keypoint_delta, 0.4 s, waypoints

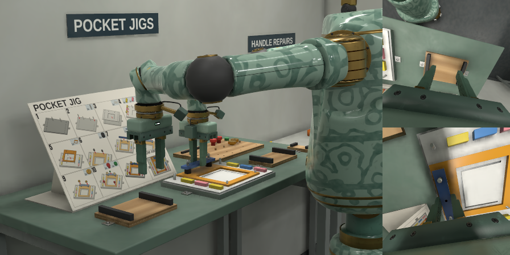R 14 428 1700, 0 100 0, 78 0 -63, 23. L -102 353 1356, 0 100 0, -63 0 -78, 50. Base. Camera 479, 0 19 98, 100 2 0

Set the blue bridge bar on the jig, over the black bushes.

R500501500491499507508499493 L500500501 B501499500
